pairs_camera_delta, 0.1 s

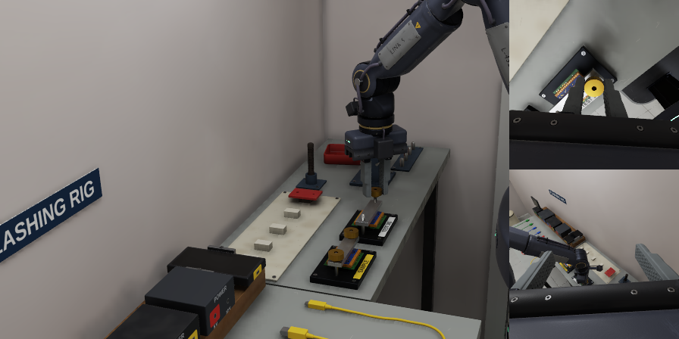R 370 -513 1432, -80 56 -23, -45 -30 84, 110. L 238 38 1459, 5 94 34, 96 -14 25, 25. Camera 619, -5 -94 -35

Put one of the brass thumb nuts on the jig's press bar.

R: position x=+0 y=+0 z=+0 | L: position x=+0 y=+5 z=+1 grip=-10
